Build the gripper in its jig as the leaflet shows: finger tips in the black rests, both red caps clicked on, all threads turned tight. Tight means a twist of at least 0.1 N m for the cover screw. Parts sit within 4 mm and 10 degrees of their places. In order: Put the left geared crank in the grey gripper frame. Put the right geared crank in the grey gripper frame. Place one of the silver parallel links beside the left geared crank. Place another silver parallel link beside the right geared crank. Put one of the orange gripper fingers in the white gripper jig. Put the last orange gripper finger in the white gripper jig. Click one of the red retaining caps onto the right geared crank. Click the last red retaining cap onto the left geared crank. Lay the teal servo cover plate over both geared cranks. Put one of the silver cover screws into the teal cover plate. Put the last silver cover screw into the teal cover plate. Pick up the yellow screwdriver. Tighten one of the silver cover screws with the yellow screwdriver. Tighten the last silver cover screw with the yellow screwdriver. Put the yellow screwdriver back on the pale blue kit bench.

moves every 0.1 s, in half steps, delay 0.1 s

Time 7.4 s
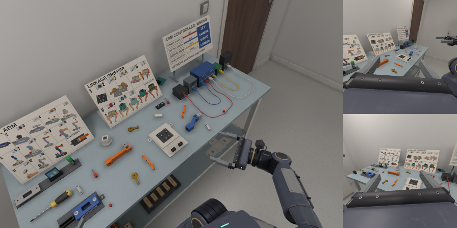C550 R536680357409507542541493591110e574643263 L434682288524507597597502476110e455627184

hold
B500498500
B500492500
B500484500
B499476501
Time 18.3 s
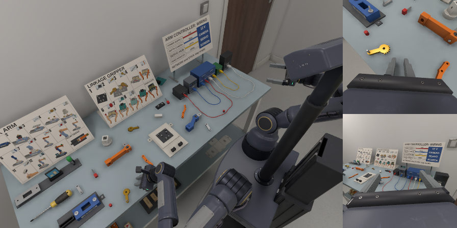C550 R621680466408508540539493592110e663643372 L445749349432572511517500599021e491691267

L533464497
L528466495
L523474495
L513486499
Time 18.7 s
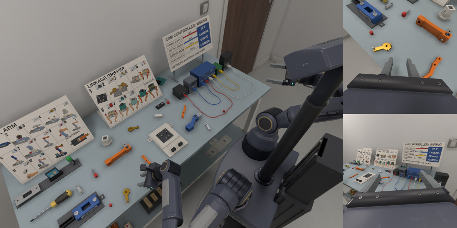C550 R622680466408507540539493592110e663643372 L451742348432572511517500599037e494685265

hold
hold
hold
hold
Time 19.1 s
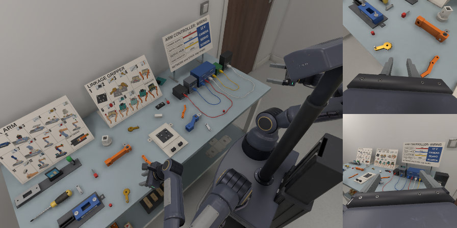C550 R622680466408507540539493592110e663643372 L453740348432572511517500599037e495683265

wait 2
L501490499e503500497
L500478497e509492495
L493464484500498500500e524478485
L482456467500496500500e542472474
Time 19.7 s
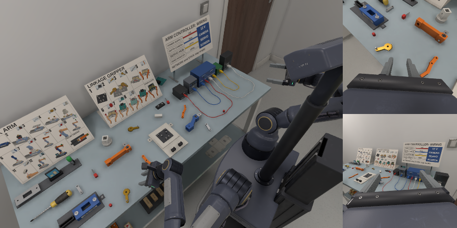C550 R622680466408507540539493592110e663643372 L453737348432572511517500599037e496683264

L469466438500492500500e558484459
L458486418500490500500e565502452
L457510417501490501500
L465528434501492501500
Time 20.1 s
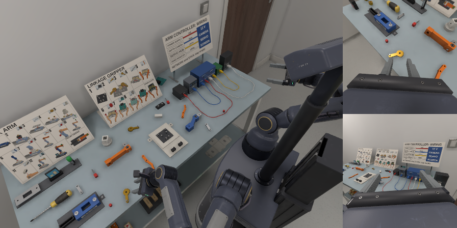C550 R622680466408507539539493592110e663643372 L446732334431572507511500599037e507680257

L480540461500494500500
L492540483499496501500
L499526496
hold
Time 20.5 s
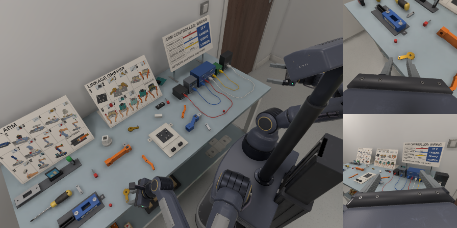C550 R622680466408507540539493592110e663643372 L442740326431572505507500600037e511685252

hold
hold
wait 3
L487514501500498500484
L474528502
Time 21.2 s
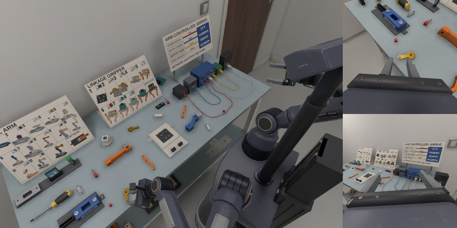C550 R622680466408507540539493592110e663643372 L442740327430572505507500600037e511686252

L466536505e473536509
L467536503501500499500e477538508
L473530504
L483520502500500500500
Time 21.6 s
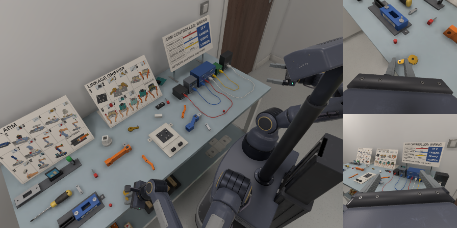C550 R622680466408507540539493592110e663643372 L435748327431572504506500600021e506692254

L491510503
hold
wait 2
L500498500500500500478
hold
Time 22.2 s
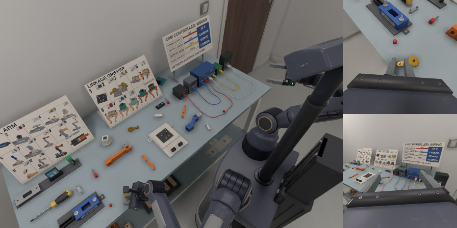C550 R622680466408507540539493592110e663643372 L433750327431572504506500600021e505694255

hold
hold
hold
hold
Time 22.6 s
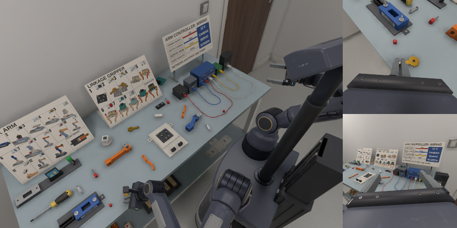C550 R622680466408507540539493592110e663643372 L433750327431572504506500600004e505694255

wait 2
L501490501
L501476501
L503456506500502500500
L507440516500504500500
L519438543500510500500e493460515
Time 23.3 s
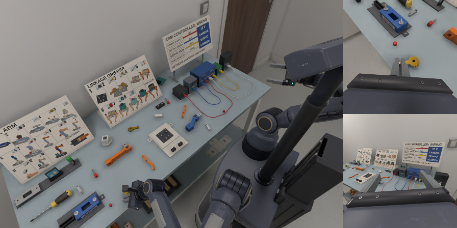C550 R622680466408507540539493592110e663643372 L433745328431572505506500600004e506690255

L531448570500512500500e474470528
L539466587500514500500e456480541
L544480599500514500500e445486549
L545492600500514500500e438494559
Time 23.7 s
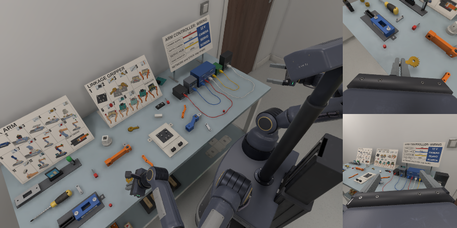C550 R622680466408507540539493592110e663643372 L439734340432572510514500599004e501683260

L544498599500514500500e437496565
L545498600500516500500e437500573
L545500600500516500500e440500579
L547500599501514499500e443504585
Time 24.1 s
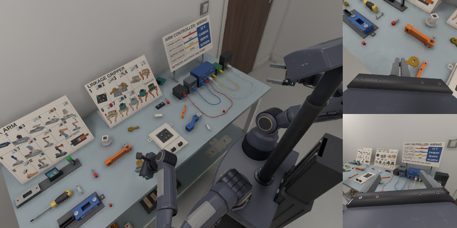C550 R622680466408508540539493592110e663643372 L448734361433572517524500597004e488682274

L547500599501514499500e447506592
L546500597500514500500e452506595
L545500600500516500500e458506601
L545502600500516500500e465508602
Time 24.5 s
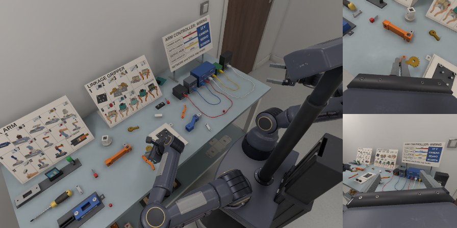C550 R622680466408508540539493592110e663643372 L458734381435572524534500594004e477683292

L544504593500514500500e472512598
L540510583500512500500
L535518572501510499500
L523526544
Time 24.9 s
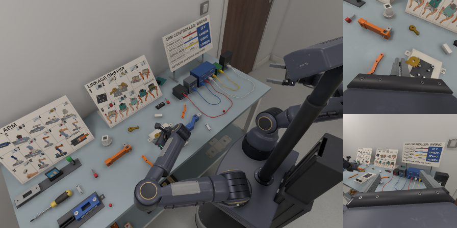C550 R622680466408508540539493592110e663643372 L467735401438572530544500590004e470685313

L512530524
L505522509
hold
hold
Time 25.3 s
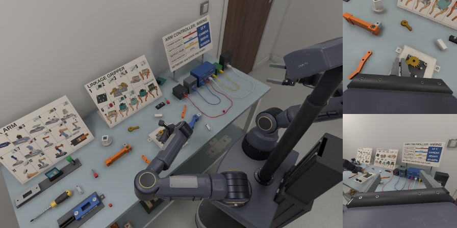C550 R622680466408508540539493592110e663643372 L470741408439572532545500589004e469689322

L501498499
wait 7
L502504493
L503510489500498503500
L503510492
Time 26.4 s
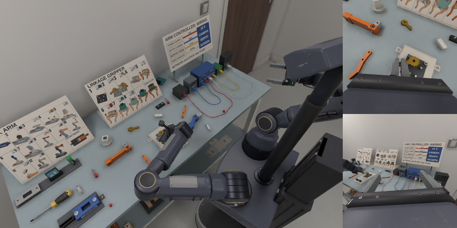C550 R622680466408508540539493592110e663643372 L470741408439572532545499589004e469689321

L502506496
L501506499
L500506500
L500508500
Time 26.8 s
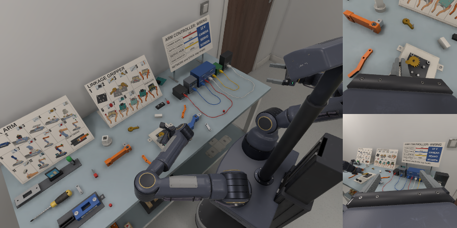C550 R622680466408508540539493592110e663643372 L470743407438572531545500589004e469690321

L500510497
L500508500
L500508500
L500508500
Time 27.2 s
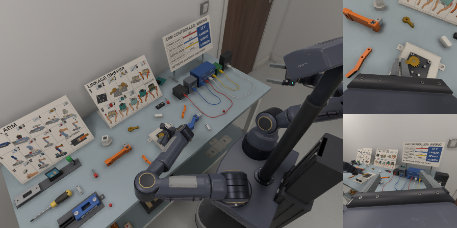C550 R622680466408508540539493592110e663643372 L470745407438572531545500589004e469691322

L501508499
hold
hold
hold
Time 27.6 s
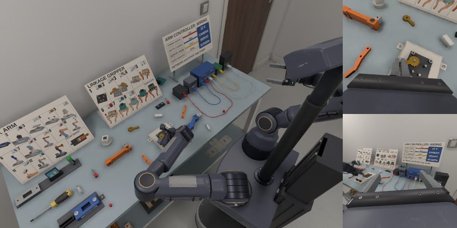C550 R622680466408508540539493592110e663643372 L471747407438572531545500589004e469692322

L500498500500500500516
hold
hold
hold
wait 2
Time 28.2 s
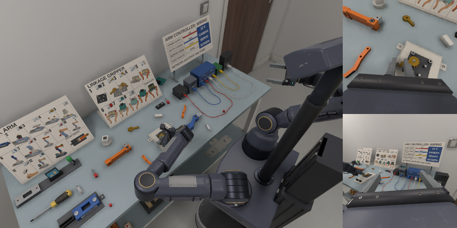C550 R622680466408508540539493592110e663643372 L470746407438572531545500589020e469692322

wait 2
L501490499e499502496
L499478501
L487466512500504500500
L471460528500510500518
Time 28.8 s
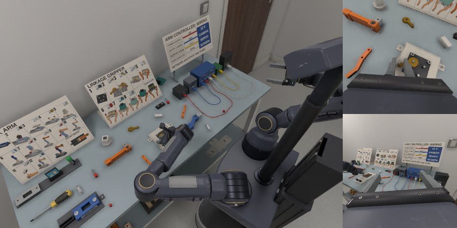C550 R622680466408508540539493592110e663643372 L470744407438572531545500589020e469691322

L448468544500518500500
L430480560500526500500e500506494
L422490569500528500500e497518503
L423498567501528499500e497520511
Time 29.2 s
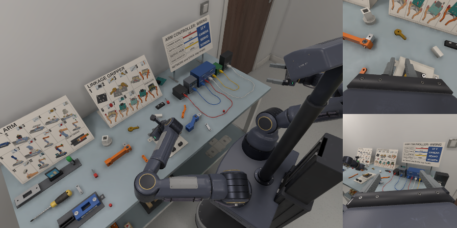C550 R622680466408508540539493592110e663643372 L458738418443572539557500582036e469689320

L429502562501526499500e497518514
L439504552501522501500e497520517
L455508540501516501500
L468512527501512501500
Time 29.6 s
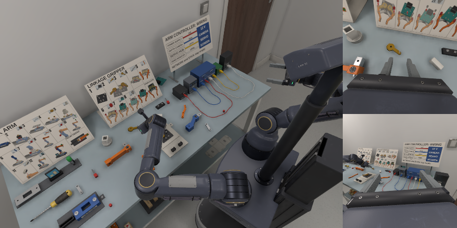C550 R621680466408508540539493592110e663643372 L444739430451572548570500571038e468693323

L484510515
hold
hold
hold
hold
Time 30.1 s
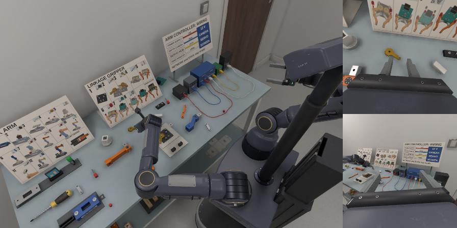C550 R621680466408508540539493592110e663643372 L441740433452572551573500569038e468695325

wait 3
L493512507500500500484
L483526514
L478536521
L478536521
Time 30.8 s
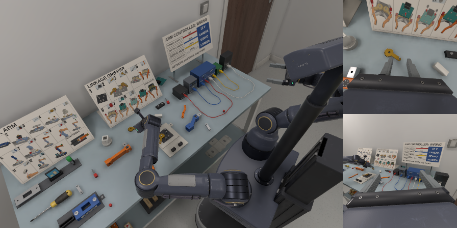C550 R622680466408508540539493592110e663643372 L439743435453572551573500569038e468696327

L483528517500500500500
L488518511
L494508506
L499502501
